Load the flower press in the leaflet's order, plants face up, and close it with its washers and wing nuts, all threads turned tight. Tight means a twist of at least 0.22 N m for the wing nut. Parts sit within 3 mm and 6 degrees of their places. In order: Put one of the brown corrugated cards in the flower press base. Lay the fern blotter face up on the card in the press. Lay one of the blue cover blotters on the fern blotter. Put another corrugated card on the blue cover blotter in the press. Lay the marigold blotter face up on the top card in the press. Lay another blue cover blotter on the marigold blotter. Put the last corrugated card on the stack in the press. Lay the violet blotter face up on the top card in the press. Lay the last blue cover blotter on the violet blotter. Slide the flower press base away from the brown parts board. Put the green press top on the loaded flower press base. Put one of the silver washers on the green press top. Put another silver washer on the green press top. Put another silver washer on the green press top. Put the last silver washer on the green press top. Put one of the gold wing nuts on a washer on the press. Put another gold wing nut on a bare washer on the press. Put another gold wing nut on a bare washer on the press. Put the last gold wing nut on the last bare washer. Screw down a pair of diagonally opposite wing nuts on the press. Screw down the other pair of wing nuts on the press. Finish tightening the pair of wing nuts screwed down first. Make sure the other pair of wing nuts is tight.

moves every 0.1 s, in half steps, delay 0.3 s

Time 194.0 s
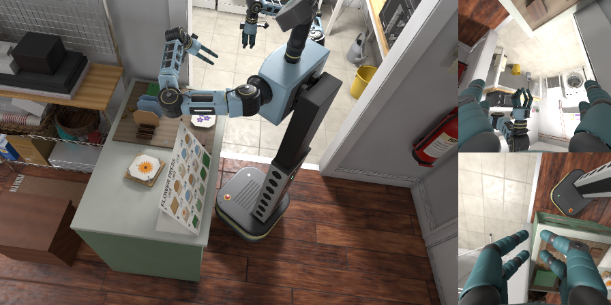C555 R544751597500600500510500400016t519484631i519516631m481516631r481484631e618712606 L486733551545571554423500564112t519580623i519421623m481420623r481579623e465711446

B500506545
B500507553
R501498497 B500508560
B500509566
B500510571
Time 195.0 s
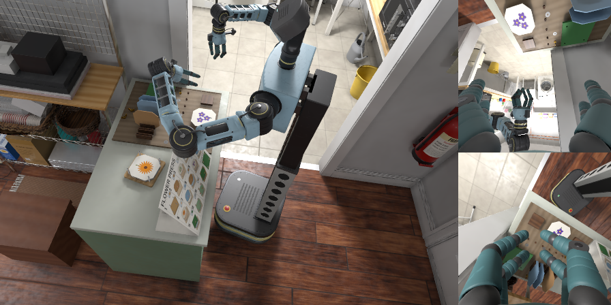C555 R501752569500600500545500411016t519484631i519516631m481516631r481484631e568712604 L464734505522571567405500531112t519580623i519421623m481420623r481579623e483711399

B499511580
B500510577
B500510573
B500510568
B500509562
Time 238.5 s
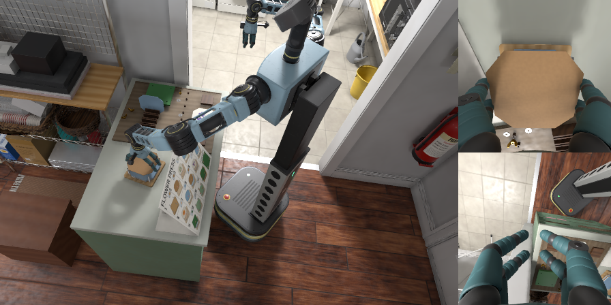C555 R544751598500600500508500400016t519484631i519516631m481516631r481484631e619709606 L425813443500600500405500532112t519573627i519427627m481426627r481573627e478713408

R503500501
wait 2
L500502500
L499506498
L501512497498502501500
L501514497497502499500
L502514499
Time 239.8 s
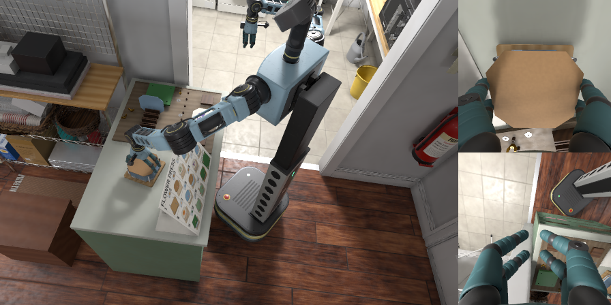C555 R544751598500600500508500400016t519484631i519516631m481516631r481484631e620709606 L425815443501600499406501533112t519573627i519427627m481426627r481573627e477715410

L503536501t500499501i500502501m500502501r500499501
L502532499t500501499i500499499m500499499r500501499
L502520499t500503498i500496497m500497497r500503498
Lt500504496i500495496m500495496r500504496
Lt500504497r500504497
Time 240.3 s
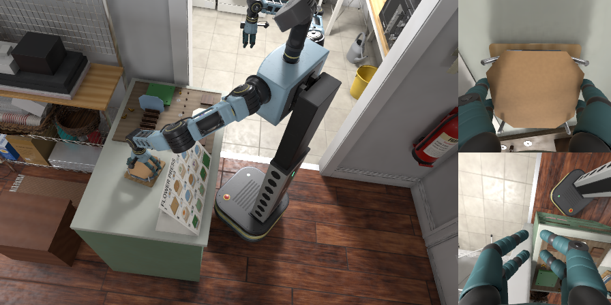C555 R544751598500600500508500400016t519484631i519516631m481516631r481484631e620710606 L425822443501600499406501533112t519574626i519427627m481426627r481575626e475717413

hold
L502492499
L502480499i500499500
L502456499
L504432503
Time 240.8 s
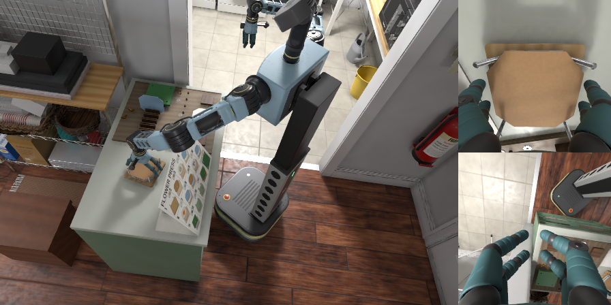C555 R544751598500600500508500400016t519484631i519516631m481516631r481484631e620710606 L425824443501600499406501533112t519579623i519421623m481421623r481579623e475719414

L505414518
L507410539500498500500t500502499i500498499m500498499r500502499
L511424580500496500500
L513444618500494500500
L514462651500492500500
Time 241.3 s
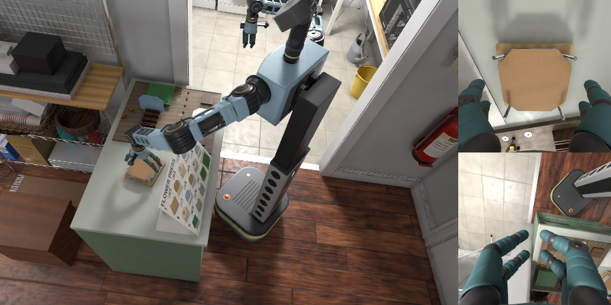C555 R544751598500600500508500400016t519484631i519516631m481516631r481484631e620710606 L425814444500600499406500533112t519579623i519421623m481421622r481579623e476714410

L518472670500490500500
L521478679502490499500
L523480680502490499500e456520614
L538484670500490500500
L558484655501490502500
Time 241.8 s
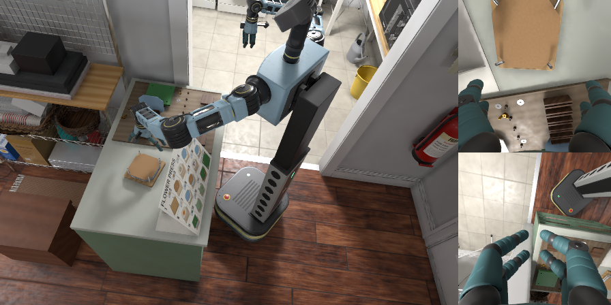C555 R544751598500600500508500400016t519484631i519516631m481516631r481484631e620710606 L427804469500600499404500528112t519581622i519419622m481419622r481581622e473714416

L593488627501490502500
L626492601501490502500
L650496579502492499500
L666498566502492499500
L669504562502490499500
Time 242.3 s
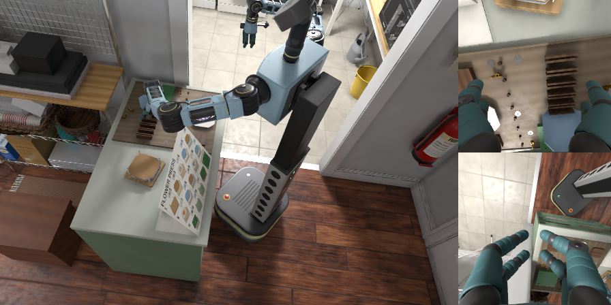C555 R544752599500600500508500400016t519484631i519516631m481516631r481484631e620709606 L438802501500600499402500521112t519581622i519419622m481419622r481581622e466718435

L664512562502490499500
L650528565501490497500e504534572
L632542570501492497500e509538586
L616552570501492497500
L601554566502494499500
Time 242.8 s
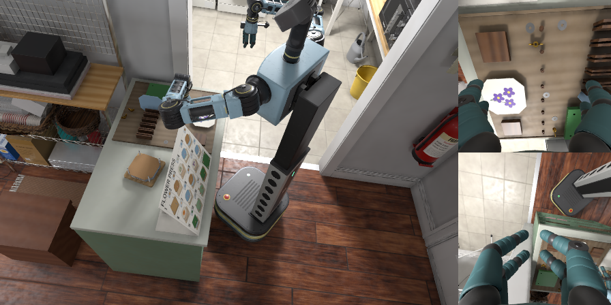C555 R545751598500600500508500400016t519484631i519516631m481516631r481484631e620709606 L466802513499600500401499516112t519581622i519419622m481419622r481581622e466721441

L577544552
L554532537501496502500
L531518520
hold
L505502502502500499500
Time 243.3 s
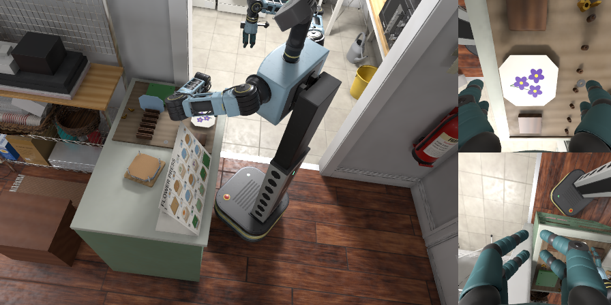C555 R545752599500600500508500400016t519484631i519516631m481516631r481484631e620709606 L489812528500600500401500511112t519581622i519419622m481419622r481581622e469729458

hold
hold
hold
hold
L501500497
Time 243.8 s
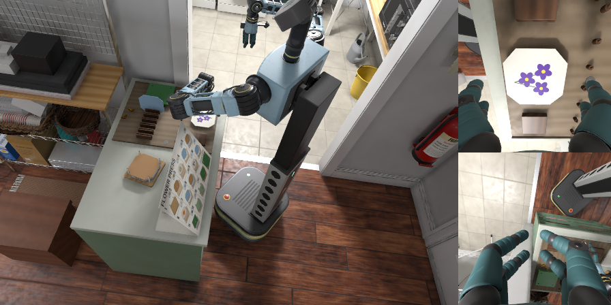C555 R545751599500600500508500400016t519484631i519516631m481516631r481484631e620709606 L492814530500600500400500510112t519581622i519419622m481419622r481581622e471731461

L500500496
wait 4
L499516498
L498534496
L498552496
L500564496
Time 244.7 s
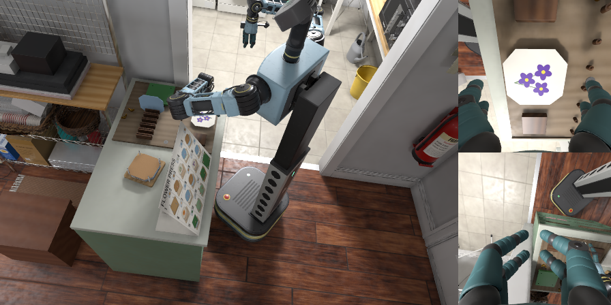C555 R545751599500600500508500400016t519484631i519516631m481516631r481484631e620709606 L492814529500600500400500510112t519581622i519419622m481419622r481581622e471731461

L501562497
L501554497
L501534497
L501520497t500493505i500505503m500506505r500494505
Lt500487508i500511507m500512508r500488508
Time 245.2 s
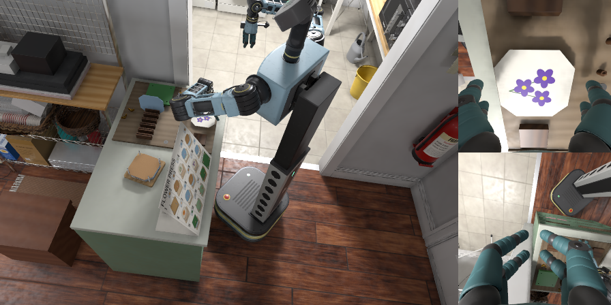C555 R545751599500600500508500400016t519484631i519516631m481516631r481484631e620709606 L492823529500600500400500510112t519581622i519419622m481419622r481581622e473735462

Lt500490506m500510506r500490506
Lt500495502i500508504m500507503r500492503
Lt500495502i500509504m500509504r500492503
hold
Lr500493503
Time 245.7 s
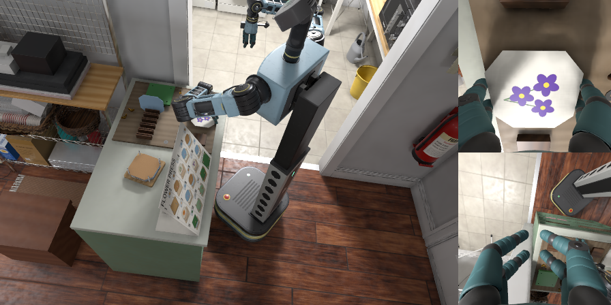C555 R545751599500600500508500400016t519484631i519516631m481516631r481484631e620709606 L492828529500600500400500510112t519573627i519425626m481425626r481574627e475738463

L501500497i500508503m500508503
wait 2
L501498497
L501492497
L501480497
L499456498
L495436496
L478424484
L455424472500502500500e469452460
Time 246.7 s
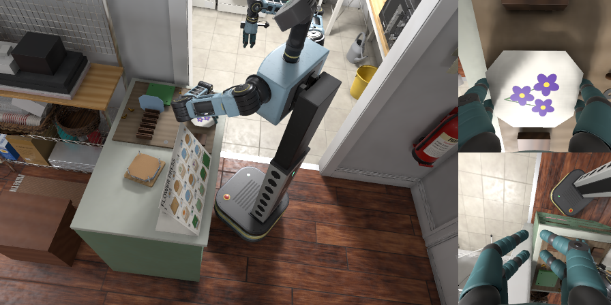C555 R545752599500600500508500400016t519484631i519516631m481516631r481484631e620709606 L492826529500600500400500510112t519573627i519426626m481426626r481573627e474737463

L422432451499506498500
L393442435499508498500i500506503
L373448423499508498500
L365452416500510500500
L363456412498510501500
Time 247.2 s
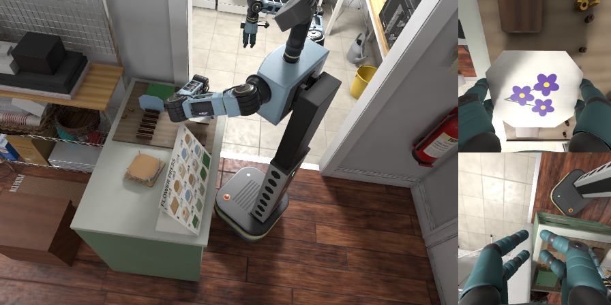C555 R545752599500600500508500400016t519484631i519516631m481516631r481484631e620710606 L486814526500600500401500511112t519573627i519426626m481426626r481573627e469730456

L364458409499510503500
L368466400498510501500
L374474390500508500500
L382484379500508500500e513472430
L391492372501508502500e514474436
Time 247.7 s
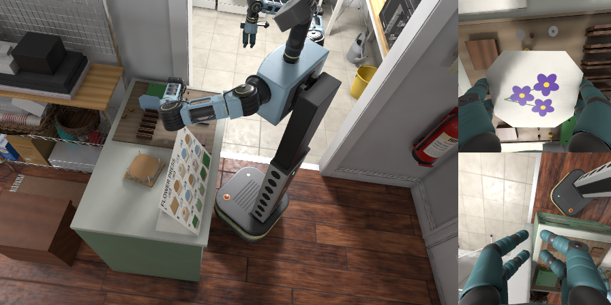C555 R545751598500600500508500400016t519484631i519516631m481516631r481484631e620710606 L457804508500600500402500518112t519573627i519426626m481426626r481573627e466721439

L403500368499510503500
L417508365499510503500
L438518366498508501500
L456526367498508501500
L473534369498508501500
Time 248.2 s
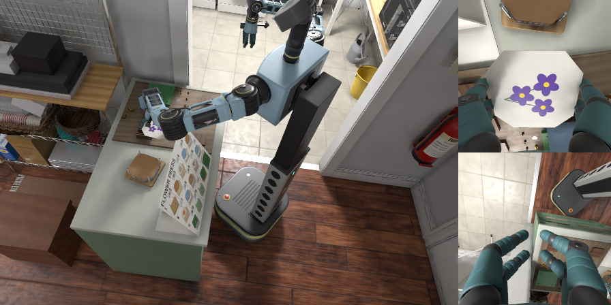C555 R545751598500600500508500400016t519484631i519516631m481516631r481484631e620709606 L435802485500600501403500524112t519573627i519426626m481426626r481573627e469715424

L483536371501508502500
L488536375501508502500
L493534384
L494528408498504501500i500505503r500492504
L497518434
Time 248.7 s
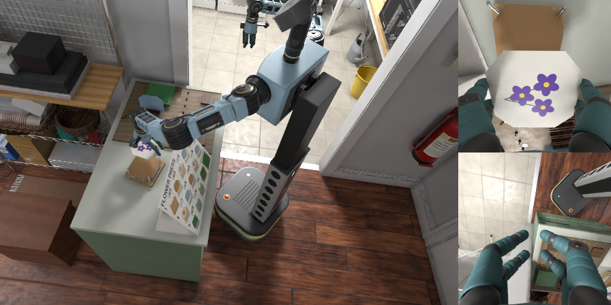C555 R544751598500600500508500400016t519484631i519516631m481516631r481484631e620709606 L427807461500600500404500529112t519573627i519426626m481426626r481573627e474714414

L498510462498502501500
hold
hold
L503498496
hold
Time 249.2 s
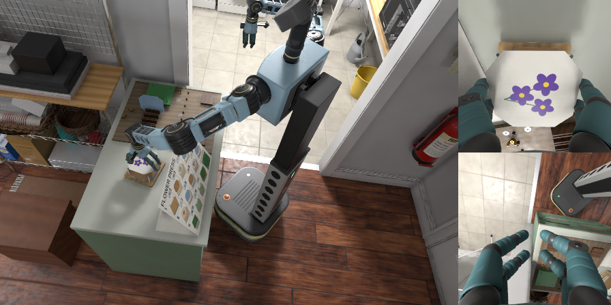C555 R544751598500600500508500400016t519484631i519516631m481516631r481484631e620709606 L425812444500600500405500532112t519572627i519425627m481426626r481572628e477713408

hold
Li500506502m500509504r500493503
hold
L503498501
L504498503
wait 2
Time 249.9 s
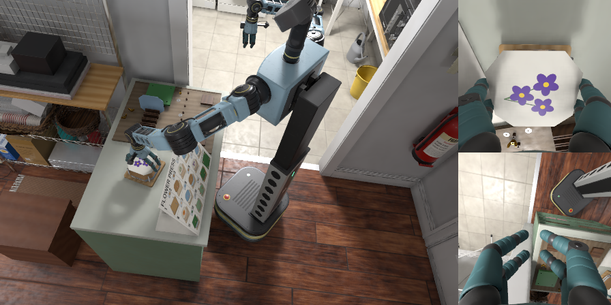C555 R544751598500600500508500400016t519484631i519516631m481516631r481484631e620709606 L425812443500600500405500533112t519572627i519426626m481426626r481572628e477713408

hold
L503502501
L502506499502500499500
L502512499
L502514499502502499500
L502512499502502499500
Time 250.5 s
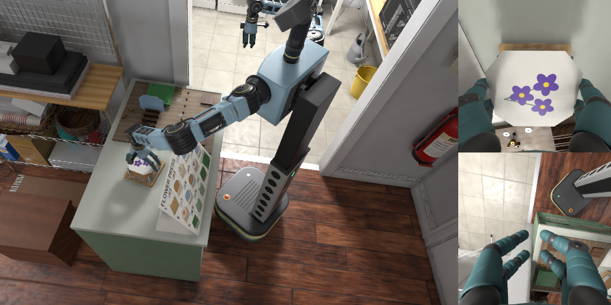C555 R544751598500600500508500400016t519484631i519516631m481516631r481484631e620709606 L425813443500600500405500533112t519572627i519426626m481426626r481572628e477713408

L500510500
L502514499
L503520501
L503528501
L502534499t500497501i500504502m500507503r500495502
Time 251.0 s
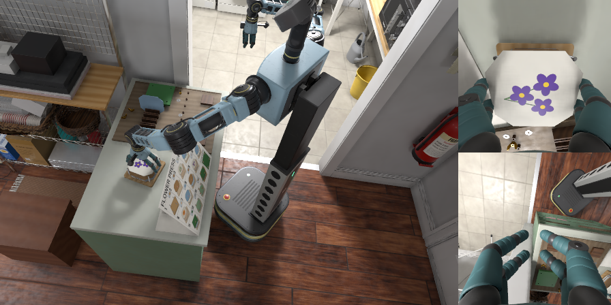C555 R544751598500600500508500400016t519484631i519516631m481516631r481484631e620709606 L425815443501600501406500533112t519572627i519426626m481426626r481572628e477714409

L502532499t500499500i500501500m500502501r500498500
L502528499t500501499i500499499m500499499r500501499
Lt500503498i500497498m500497498r500503498
Lt500505497i500495497m500495497r500505497
L503502501t500506496r500507495
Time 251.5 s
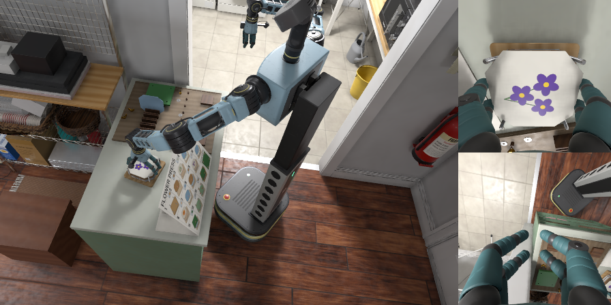C555 R544751598500600500508500400016t519484631i519516631m481516631r481484631e620709606 L425820443501600501406501533112t519572627i519426626m481426626r481573627e476717412

L503498501i500498498m500497498r500505497
L503490501t500502499
L503476501
L503450501
L502424504i500499500r500499500
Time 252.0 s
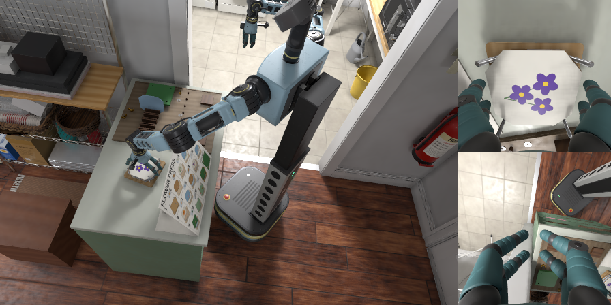C555 R544751598500600500508500400016t519484631i519516631m481516631r481484631e620709606 L425823443501600501406500533112t519579623i519421623m481421623r481579623e475718413

L505404518504502498500
L505394540506504494500
L508390575510506490500
L512392604516508487500
L517394627519510485500
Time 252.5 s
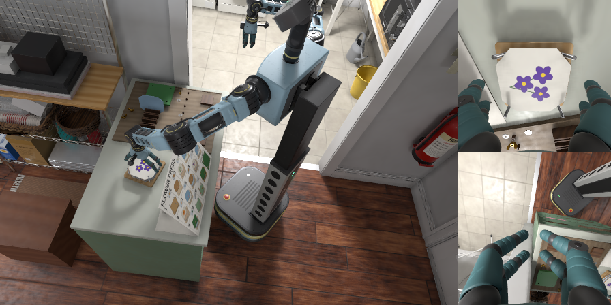C555 R544751598500600500508500400016t519484631i519516631m481516631r481484631e620709606 L425815444500600501406500533112t519579623i519421622m481421623r481580623e477714409

L523394637521512484500
L535394638521514484500e474492536
L545394637523514483500e476488535
L557394633523514483500
L565394631524514485500
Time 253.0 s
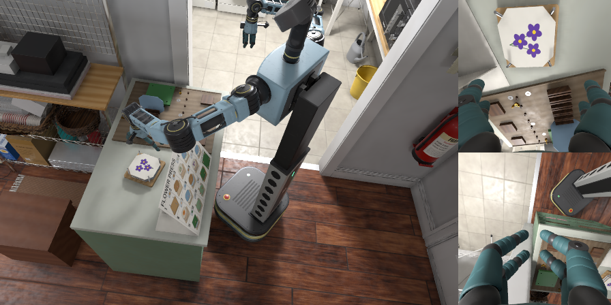C555 R544751598500600500508500400016t519484631i519516631m481516631r481484631e620710606 L427792464508599511408503539112t519579623i519420622m481421623r481579623e476710409

L569394629524512485500
L569394629524512485500
L570394628526512484500
L570396628526512484500
L575404623524512485500
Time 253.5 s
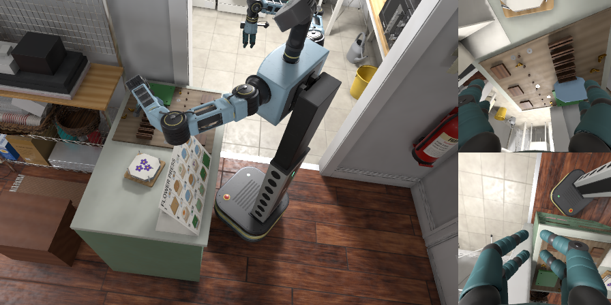C555 R545751598500600500508500400016t519484631i519516631m481516631r481484631e620710606 L437772490519595524412505547112t519579623i519420622m481421623r481579623e472708416

L578414617524512485500e477488560
L585428609522510486500
L591438603523508488500
L595448599522508491500
L596450596522508491500
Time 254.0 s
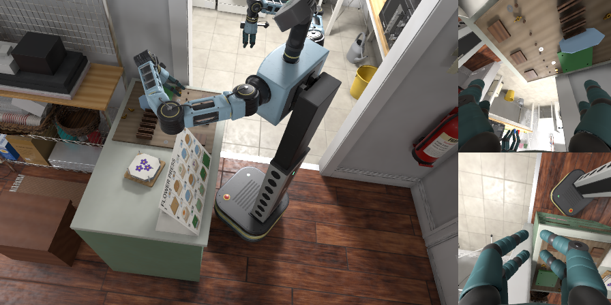C555 R544751598500600500508500400016t519484631i519516631m481516631r481484631e620709606 L451752516530588536417506555112t519579623i519420622m481421623r481579623e467707426

L596452596522508491500
L595454594522508491500
L592458592521508489500
L585460584519506490500
L569468565516506492500
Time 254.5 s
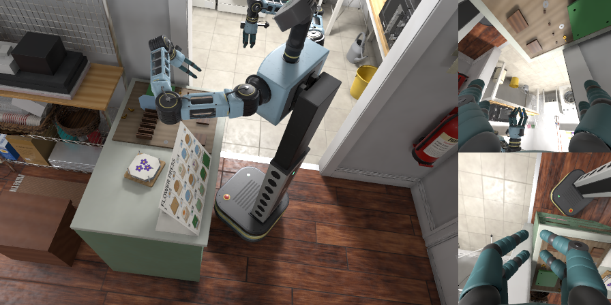C555 R545751598500600500508500400016t519484631i519516631m481516631r481484631e620709606 L467742534538581545420504560112t519579623i519420622m481421623r481579623e465706436

L549478546
L529486525508502498500
hold
hold
hold
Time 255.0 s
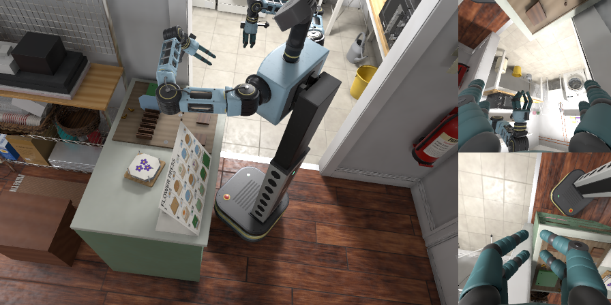C555 R545751599500600500508500400016t519484631i519516631m481516631r481484631e620709606 L484734551545573552424501564112t519579623i519420622m481421623r481579623e464707447

hold
hold
hold
L500500496
hold
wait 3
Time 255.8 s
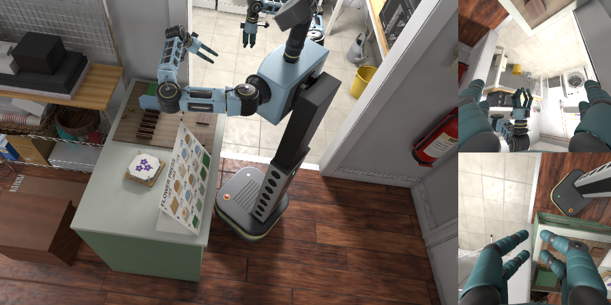C555 R545751599500600500508500400016t519484631i519516631m481516631r481484631e620709606 L486733553546571554424500565112t519579623i519420622m481421623r481579623e464707448

B500500502
B500501508
B500503518
B500504528
B499505537
R499498494 B499506545
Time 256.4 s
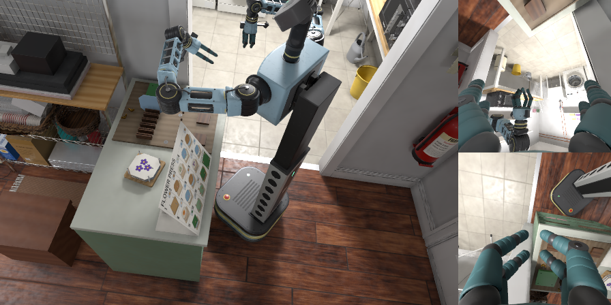C555 R544752598500600500509500400016t519484631i519516631m481516631r481484631e619709606 L485733552545571554423500564112t519579623i519420622m481421623r481579623e464707446

B499507553
B499508560
B499509566
B499510571
B499511575
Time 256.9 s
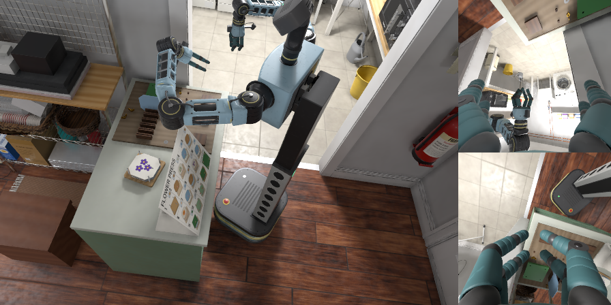C555 R528751590500600500522500402016t519484631i519516631m481516631r481484631e598709608 L476733537538571559416500554112t519579623i519420622m481421623r481579623e469707426

B499511579
B499511581
B499511582
B499511581
B498511580
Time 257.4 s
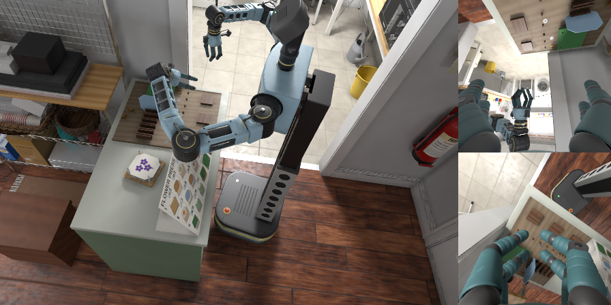C555 R496752564500600500549500413016t519484631i519516631m481516631r481484631e561709602 L462733498519571568404500527112t519579623i519420622m481421623r481579623e485707393

B498511578
B499510574
B499509569
B499509563
B499508556
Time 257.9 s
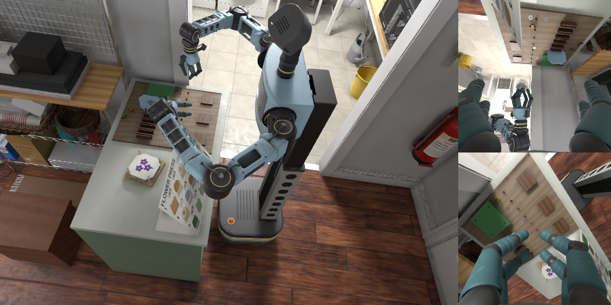C555 R473752529500600500573500432016t519484631i519516631m481516631r481484631e524709585 L460733456498571571400500497112t519579623i519420622m481421623r481579623e514707362

B499507549
B500505541
B500504533
B500503524
B500502514
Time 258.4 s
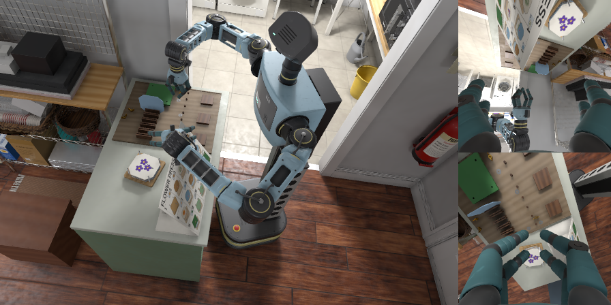C555 R463751498500600500587500450016t519484631i519516631m481516631r481484631e500709565 L467733424482571568403500474112t519579623i519420622m481421623r481579623e541707346

hold
hold
hold
hold
hold
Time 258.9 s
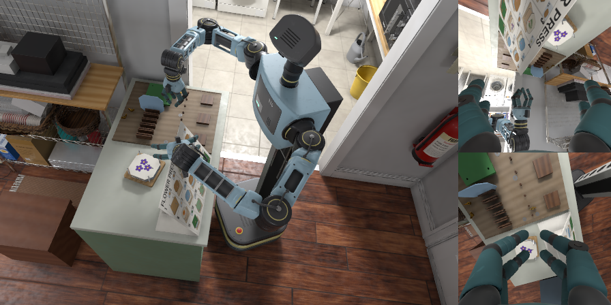C555 R461751488500600500590500457016t519484631i519516631m481516631r481484631e492709557 L471733414476571567406500467112t519579623i519420622m481421623r481579623e550707342

hold
R495508509500508500500t500501500m500499500
R484520523500518500500
R463544548500536500500
R445566570500552500500
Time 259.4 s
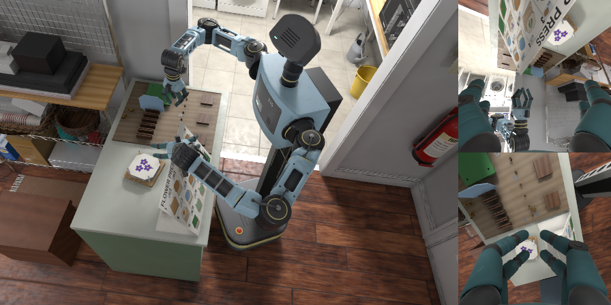C555 R461751488500600500590500457016t519484631i519516631m481516631r481484631e492709557 L471733414477571567406500467112t519579623i519420622m481421623r481579623e550707342

R428586590500568500500
R418598602502578501500
R411604610501584503500
R409606613501586503500
R408602615502586504500
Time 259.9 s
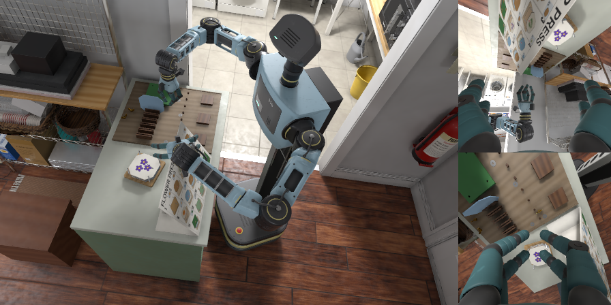C555 R453761497501600500577499436015t519485631i519516631m481515631r481484631e496711560 L471733414477571567406500467112t519579623i519420622m481421623r481579623e550707342

R410594616502584504500
R412576613502578504500
R416558606502572504500
R430538586502558504500
R451522564501542503500
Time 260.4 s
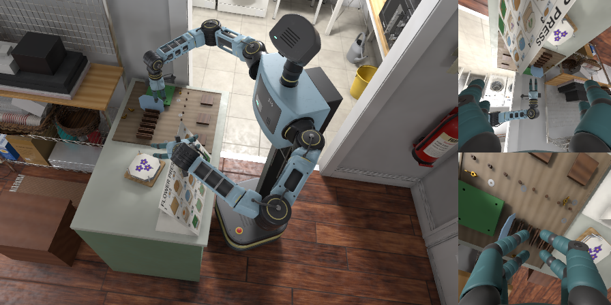C555 R435781519501600499530499404015t519485631i519516631m481515631r481484631e498715561 L471733415477571566406500467112t519579623i519420622m481421623r481579623e550707342

R471510539501526503500
hold
hold
hold
hold
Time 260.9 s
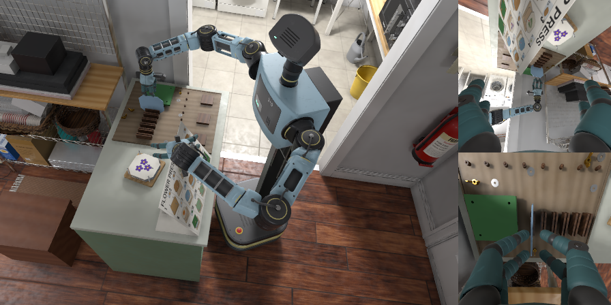C555 R422789535501600499493499400015t519485631i519516631m481515631r481484631e494718556 L470733415477571566406500467112t519579623i519420622m481421623r481579623e550707342

hold
hold
hold
R503496495
hold
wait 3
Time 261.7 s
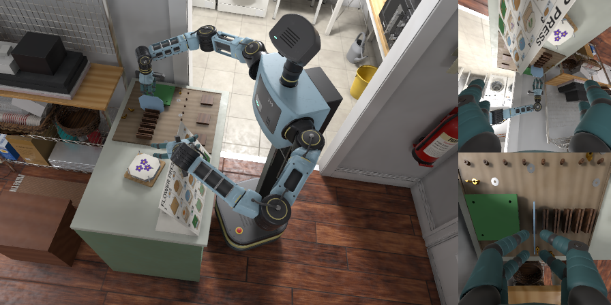C555 R421790536500600500490500400015t519485631i519516631m481515631r481484631e494719556 L471733415477571566406500467112t519579623i519420622m481421623r481579623e550707342

R503518499
R502536501
R502552501
R502554501
R503544499502498501500
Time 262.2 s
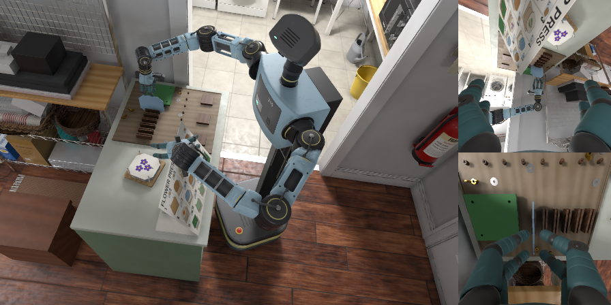C555 R421791535500600500490500400015t519485631i519516631m481515631r481484631e494719556 L471733415477571566406500467112t519579623i519420622m481421623r481579623e550707342

R503528499
hold
R503504499t500506500i500495500m500495500r500504501
hold
Rt500506500i500495500m500495500r500505500
